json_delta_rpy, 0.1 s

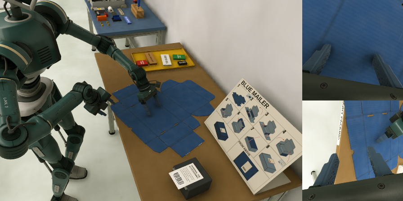R 393 -128 1001, 32 47 -82, 55 62 56, 55. L 602 33 868, 43 -27 -86, -53 -85 0, 80. Base. Camera 601 -931 1763, -1 75 -66, 100 6 4

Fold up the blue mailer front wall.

{"right": {"position": {"x": -5.3, "y": -8.3, "z": -19.1}, "rotation": {"roll": 2.7, "pitch": -0.8, "yaw": -3.1}}}
